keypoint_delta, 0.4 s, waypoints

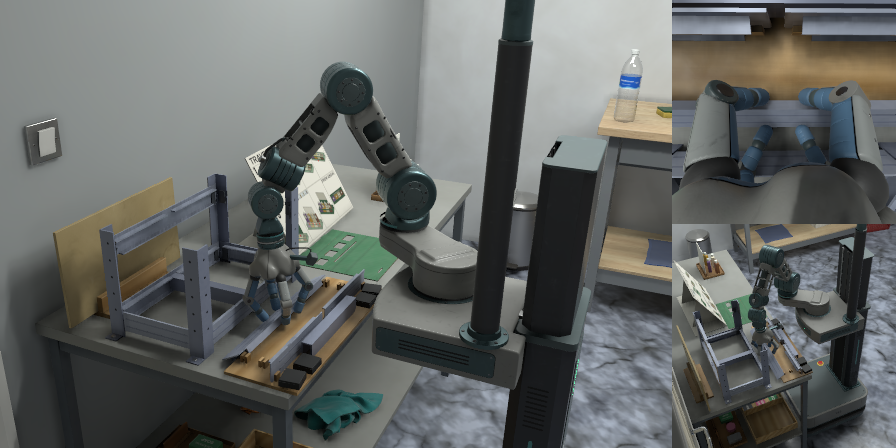R -114 762 1358, 11 99 -6, -93 8 -35, 57, tips 0 -39 156, 39 0 157, 0 38 156, -37 0 156. Base. Camera 791, 1 38 93, 100 -1 0

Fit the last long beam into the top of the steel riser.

R501494500486500495513498505t500514496i476500492m500479492r520500493 B500500500
